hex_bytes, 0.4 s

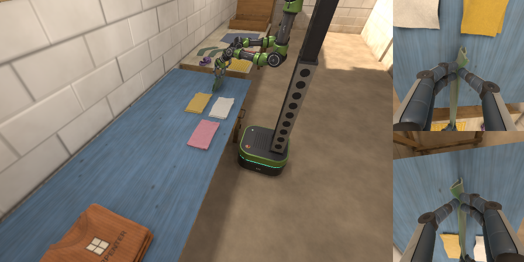R 244 774 1751, -12 99 5, 92 13 -37, 0, tips 0 -7 146, 12 10 147, -12 10 147. L 161 774 1547, -11 99 4, -92 -12 37, 0, tips 0 7 146, 12 -9 147, -12 -9 147. Base. Camera 1725, -1 67 75, 100 2 0

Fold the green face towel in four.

7FD9828DA93A7FC7FEFFF8008008008008008008008008007FB67E8D76C680A7F5FFF800800800800800800800800800800800800
